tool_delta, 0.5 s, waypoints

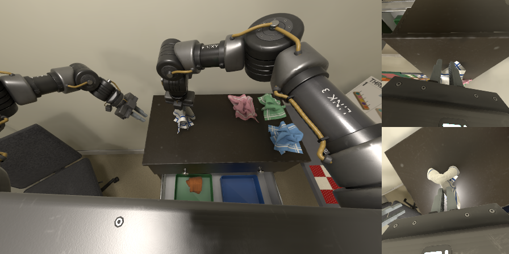R -38 511 435, 5 96 26, 98 1 -19, 8. L -232 576 429, 57 82 -6, 22 -8 97, 18. Base. Camera 1052, 0 84 54, 100 0 0

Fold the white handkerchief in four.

R491505461501499500496 L500500500500500500500 B500500500
